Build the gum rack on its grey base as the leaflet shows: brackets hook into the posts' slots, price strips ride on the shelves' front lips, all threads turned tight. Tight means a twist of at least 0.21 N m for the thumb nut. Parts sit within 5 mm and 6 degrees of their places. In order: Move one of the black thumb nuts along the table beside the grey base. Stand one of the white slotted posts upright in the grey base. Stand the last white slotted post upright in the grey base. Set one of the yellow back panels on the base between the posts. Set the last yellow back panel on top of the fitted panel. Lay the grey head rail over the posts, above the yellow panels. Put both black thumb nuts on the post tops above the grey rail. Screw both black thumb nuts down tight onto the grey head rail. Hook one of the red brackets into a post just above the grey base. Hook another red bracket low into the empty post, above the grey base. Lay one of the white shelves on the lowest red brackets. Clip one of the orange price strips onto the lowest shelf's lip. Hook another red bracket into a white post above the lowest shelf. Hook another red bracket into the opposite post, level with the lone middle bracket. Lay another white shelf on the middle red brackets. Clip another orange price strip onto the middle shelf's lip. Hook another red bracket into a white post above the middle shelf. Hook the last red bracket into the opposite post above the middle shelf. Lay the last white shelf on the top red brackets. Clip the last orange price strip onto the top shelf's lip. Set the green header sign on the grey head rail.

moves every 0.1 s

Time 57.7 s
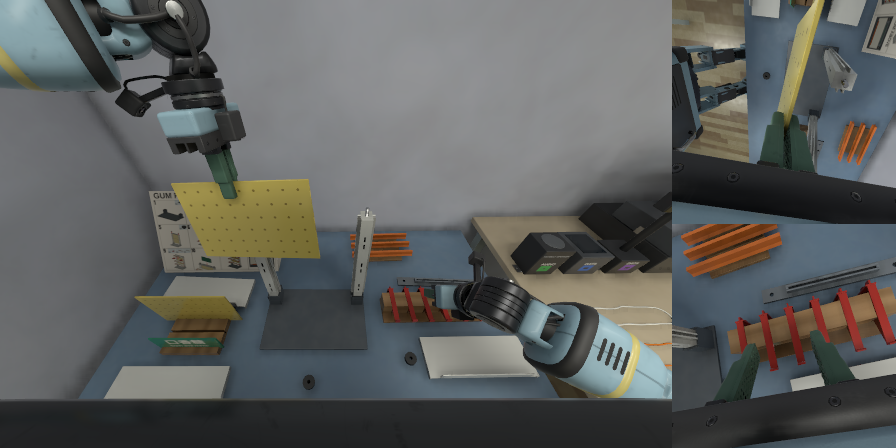C545 R568636327498583556600504497056e628595246 L459556326508598482511518598004e395507284 E500543

L543477514506496503500e541480510
L542477517507496503500e543480508
L538478523508495504500
L531483529509495504500
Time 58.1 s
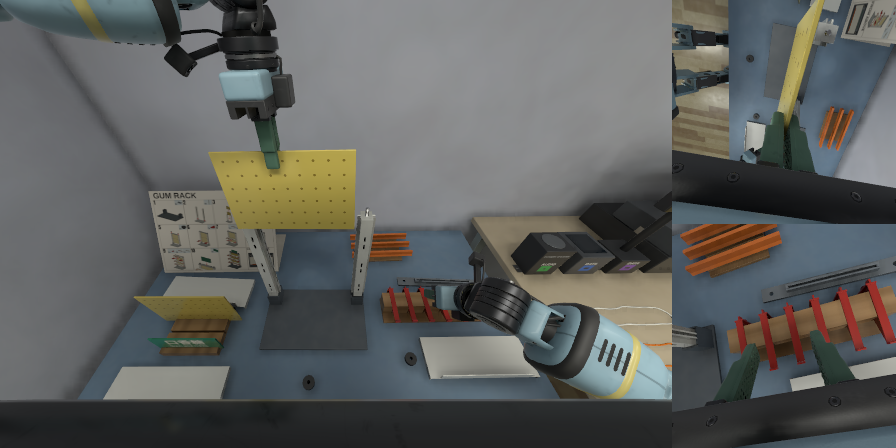C545 R568636326498583556600504497056e628595246 L476546334503600492503507600004e414499288 E500543

L519491527508496503500
L507503521505497502500
L500506513503498501500
L499502506
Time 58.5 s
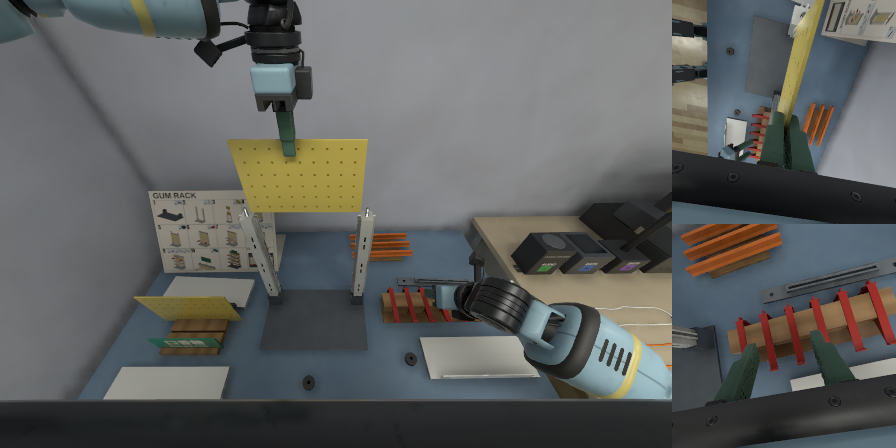C545 R568636326498583556600504497056e628595246 L479547342500600499499501600004e423499290 E500543

hold
hold
hold
hold
L499501500500500499500
